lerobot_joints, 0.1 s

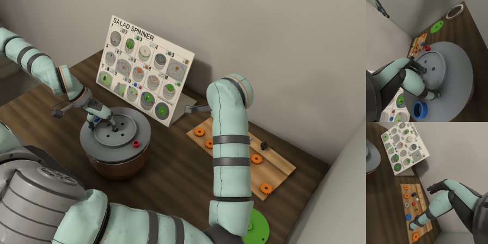R joints 34 51 -11 112 93 -103 41, 481 -255 303, 0 0 -100, 87 50 0, 81, tips 13 -10 103, 18 89 104, 3 90 105. L joints 57 52 -78 127 58 -65 60, 343 61 157, -3 4 -100, -60 80 5, 33, tips 13 -8 105, 13 -68 105, 5 -38 53. Torso joints 356. Base. Camera -2 -508 878, 54 41 -74, 62 -78 3
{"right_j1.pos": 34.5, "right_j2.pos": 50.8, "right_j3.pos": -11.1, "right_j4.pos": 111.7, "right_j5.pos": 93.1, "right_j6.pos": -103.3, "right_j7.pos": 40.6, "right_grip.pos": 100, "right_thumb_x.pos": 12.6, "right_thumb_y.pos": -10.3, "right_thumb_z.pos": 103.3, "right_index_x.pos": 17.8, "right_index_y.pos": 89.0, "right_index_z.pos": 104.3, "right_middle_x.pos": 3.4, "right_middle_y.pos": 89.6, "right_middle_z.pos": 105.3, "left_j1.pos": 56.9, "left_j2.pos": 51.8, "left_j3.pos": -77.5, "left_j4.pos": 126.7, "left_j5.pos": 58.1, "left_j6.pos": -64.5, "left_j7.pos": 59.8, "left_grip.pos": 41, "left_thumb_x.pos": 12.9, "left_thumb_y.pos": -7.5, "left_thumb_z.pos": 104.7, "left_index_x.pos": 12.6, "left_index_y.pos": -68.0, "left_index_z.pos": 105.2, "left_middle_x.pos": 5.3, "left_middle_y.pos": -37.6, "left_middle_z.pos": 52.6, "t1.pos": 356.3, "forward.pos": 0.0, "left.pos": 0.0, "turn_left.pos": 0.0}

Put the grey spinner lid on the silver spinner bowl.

{"right_j1.pos": 34.5, "right_j2.pos": 50.8, "right_j3.pos": -11.1, "right_j4.pos": 111.7, "right_j5.pos": 93.1, "right_j6.pos": -103.3, "right_j7.pos": 40.6, "right_grip.pos": 100, "right_thumb_x.pos": 12.6, "right_thumb_y.pos": -10.3, "right_thumb_z.pos": 103.3, "right_index_x.pos": 17.8, "right_index_y.pos": 89.0, "right_index_z.pos": 104.3, "right_middle_x.pos": 3.4, "right_middle_y.pos": 89.6, "right_middle_z.pos": 105.3, "left_j1.pos": 56.6, "left_j2.pos": 51.9, "left_j3.pos": -77.6, "left_j4.pos": 126.2, "left_j5.pos": 57.9, "left_j6.pos": -63.2, "left_j7.pos": 58.5, "left_grip.pos": 21, "left_thumb_x.pos": 11.9, "left_thumb_y.pos": -20.5, "left_thumb_z.pos": 103.7, "left_index_x.pos": 13.8, "left_index_y.pos": -53.6, "left_index_z.pos": 103.2, "left_middle_x.pos": 5.4, "left_middle_y.pos": -37.7, "left_middle_z.pos": 52.5, "t1.pos": 356.3, "forward.pos": 0.1, "left.pos": 0.0, "turn_left.pos": 0.0}
